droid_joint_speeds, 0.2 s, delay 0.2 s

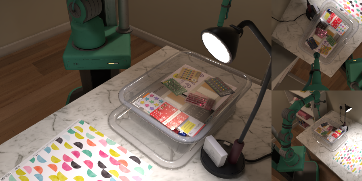R joints -55 25 2 73 -29 96 26, 397 483 233, -1 -1 -100, 0 -100 1, 40. Torso joints 418. Camera 1121 202 636, -76 1 -65, 2 100 -1

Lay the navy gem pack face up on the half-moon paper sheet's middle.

[0.05, 0.26, 0.13, -0.09, 0.15, -0.38, 0.10, 0.00, 0.000]
